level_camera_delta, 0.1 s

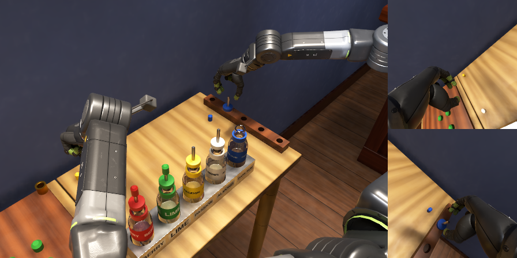R 113 681 891, 1 100 0, -79 1 61, 45, tips 15 17 124, 23 76 125, 6 77 126, -10 40 66, -21 39 59. L -218 579 514, -8 100 -5, 67 2 -74, 27, tips 15 -26 124, 23 -67 125, 6 -68 125, -10 -40 65, -22 -39 59. Base. Camera 775, 0 69 73, 100 0 0

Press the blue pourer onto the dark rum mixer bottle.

R500503502501500501500t500500500i500500500m500500500r500500500l500500499 L465530535502513498501t500500500r500500500l500500500 B500500500
